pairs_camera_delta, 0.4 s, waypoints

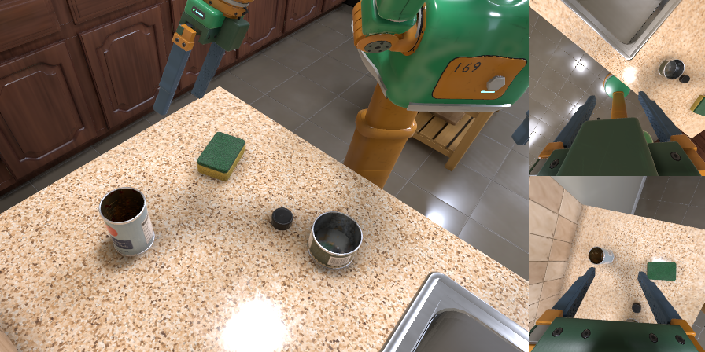R -115 -112 536, -45 70 56, 40 -41 82, 80. L 368 -53 481, -8 64 76, -99 0 -11, 80. Camera 1486, 8 -65 -76

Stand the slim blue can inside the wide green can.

R: position x=-38 y=+37 z=-9 rotation rx=+2.9 ry=-32.1 rz=-14.6 | L: position x=+0 y=+0 z=+0
